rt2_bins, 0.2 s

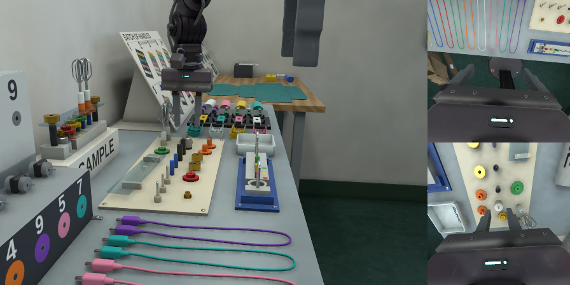R 548 -320 872, 0 1 -100, 100 0 0, 35. L 366 130 1063, 0 0 -100, 0 -100 0, 110. Base. Camera 416 529 1082, 8 -95 -29, -100 -9 2

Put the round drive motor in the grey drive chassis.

0 128 129 123 128 128 128 174 128 128 128 128 128 128 0 128 128 128
